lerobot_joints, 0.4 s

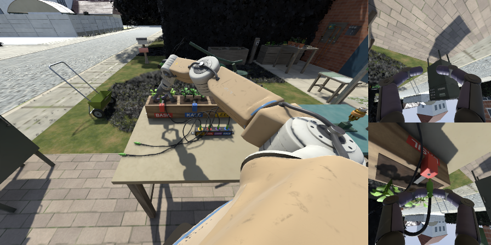R joints 101 27 -127 31 -42 20 29, 677 -456 968, 58 -6 -81, 12 99 1, 8, tips 0 -12 130, 0 13 131. L joints 47 122 -60 123 -36 4 9, 307 566 990, 57 3 -82, 7 99 8, 25, tips 0 21 130, 0 -20 130. Torso joints 484. Base. Head -46 40. Camera 81 -60 1363, 53 -55 -64, -72 -70 0
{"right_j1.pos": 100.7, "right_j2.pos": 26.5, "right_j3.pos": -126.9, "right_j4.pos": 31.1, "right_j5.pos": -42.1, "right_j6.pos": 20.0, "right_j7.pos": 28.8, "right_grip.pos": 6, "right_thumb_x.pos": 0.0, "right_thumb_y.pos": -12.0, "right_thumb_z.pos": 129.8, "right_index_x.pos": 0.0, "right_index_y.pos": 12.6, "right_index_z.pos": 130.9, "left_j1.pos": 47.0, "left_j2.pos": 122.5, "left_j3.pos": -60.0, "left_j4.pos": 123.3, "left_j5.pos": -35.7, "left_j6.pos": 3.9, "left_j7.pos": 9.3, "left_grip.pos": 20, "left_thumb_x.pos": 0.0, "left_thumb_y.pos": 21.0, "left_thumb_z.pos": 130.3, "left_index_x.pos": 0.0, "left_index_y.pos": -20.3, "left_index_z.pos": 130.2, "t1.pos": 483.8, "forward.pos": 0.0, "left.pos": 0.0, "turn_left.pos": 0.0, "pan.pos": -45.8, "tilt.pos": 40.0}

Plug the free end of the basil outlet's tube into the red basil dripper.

{"right_j1.pos": 99.1, "right_j2.pos": 26.3, "right_j3.pos": -127.1, "right_j4.pos": 29.2, "right_j5.pos": -40.9, "right_j6.pos": 21.3, "right_j7.pos": 28.7, "right_grip.pos": 0, "right_thumb_x.pos": 0.0, "right_thumb_y.pos": -0.9, "right_thumb_z.pos": 122.8, "right_index_x.pos": 0.0, "right_index_y.pos": -6.3, "right_index_z.pos": 118.8, "left_j1.pos": 47.0, "left_j2.pos": 122.5, "left_j3.pos": -60.0, "left_j4.pos": 123.3, "left_j5.pos": -35.7, "left_j6.pos": 4.0, "left_j7.pos": 9.3, "left_grip.pos": 19, "left_thumb_x.pos": 0.0, "left_thumb_y.pos": 20.9, "left_thumb_z.pos": 130.4, "left_index_x.pos": 0.0, "left_index_y.pos": -21.1, "left_index_z.pos": 131.1, "t1.pos": 483.8, "forward.pos": 0.0, "left.pos": 0.0, "turn_left.pos": 0.0, "pan.pos": -45.8, "tilt.pos": 40.0}
